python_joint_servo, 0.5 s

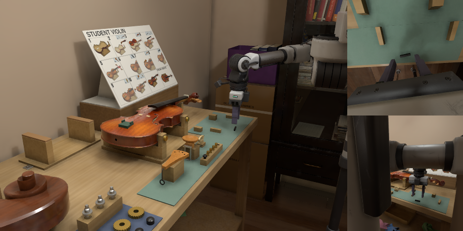R joints 91 93 -94 137 -91 85 -136, 545 -126 37, 1 0 -100, 4 -100 0, 50. Torso joints 629. Base. Camera 342 1081 464, 34 -88 -33, -93 -36 0
arm.servo_j([1.588, 1.617, -1.637, 2.393, -1.593, 1.488, -2.373])
arm.gripper.move(0.050)
torso.move(0.629)
base.move(0.000, 0.000, 0.000)

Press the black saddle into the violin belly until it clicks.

arm.servo_j([1.583, 1.594, -1.701, 2.388, -1.653, 1.462, -2.369])
